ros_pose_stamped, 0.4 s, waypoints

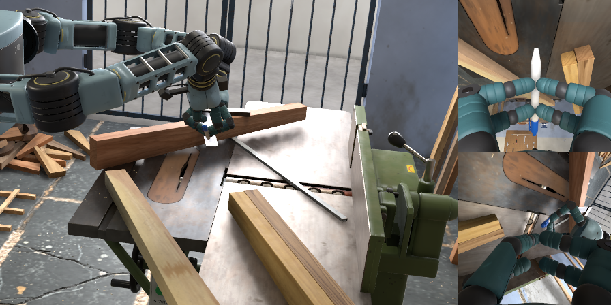R 557 10 229, 0 57 -82, -38 76 53, 0, tips 1 1 132, 19 13 106, -19 13 106, -19 -13 106. L 554 112 138, 0 -58 -82, 100 0 0, 0, tips 19 9 107, 19 -7 107, -19 -8 107, -19 9 108. Camera 744 -1552 818, -7 92 -39, 99 11 8
right_pose: {position: {x: 0.5571, y: 0.0095, z: 0.2292}, orientation: {x: -0.186, y: 0.935, z: 0.296, w: 0.057}}
right_gripper: {position: 0.0000}
right_thumb: {thumb_x: 0.0011, thumb_y: 0.0009, thumb_z: 0.1323}
right_index: {index_x: 0.0186, index_y: 0.0127, index_z: 0.1057}
right_middle: {middle_x: -0.0186, middle_y: 0.0129, middle_z: 0.1059}
right_ring: {ring_x: -0.0186, ring_y: -0.0129, ring_z: 0.1059}
left_pose: {position: {x: 0.5540, y: 0.1121, z: 0.1385}, orientation: {x: 0.672, y: 0.676, z: -0.214, w: 0.212}}
left_gripper: {position: 0.0001}
left_thumb: {thumb_x: 0.0186, thumb_y: 0.0090, thumb_z: 0.1074}
left_index: {index_x: 0.0186, index_y: -0.0073, index_z: 0.1074}
left_middle: {middle_x: -0.0186, middle_y: -0.0076, middle_z: 0.1073}
left_ring: {ring_x: -0.0186, ring_y: 0.0088, ring_z: 0.1076}

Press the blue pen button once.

right_pose: {position: {x: 0.5569, y: 0.0093, z: 0.2292}, orientation: {x: -0.187, y: 0.935, z: 0.296, w: 0.057}}
right_thumb: {thumb_x: 0.0008, thumb_y: 0.0001, thumb_z: 0.1322}
right_index: {index_x: 0.0186, index_y: 0.0129, index_z: 0.1056}
right_middle: {middle_x: -0.0186, middle_y: 0.0129, middle_z: 0.1058}
right_ring: {ring_x: -0.0186, ring_y: -0.0129, ring_z: 0.1058}
left_pose: {position: {x: 0.5537, y: 0.1112, z: 0.0883}, orientation: {x: 0.703, y: 0.705, z: -0.066, w: 0.064}}
left_gripper: {position: 0.0000}
left_thumb: {thumb_x: 0.0186, thumb_y: -0.0020, thumb_z: 0.0974}
left_index: {index_x: 0.0186, index_y: 0.0087, index_z: 0.0914}
left_middle: {middle_x: -0.0186, middle_y: 0.0084, middle_z: 0.0923}
left_ring: {ring_x: -0.0186, ring_y: -0.0082, ring_z: 0.0896}
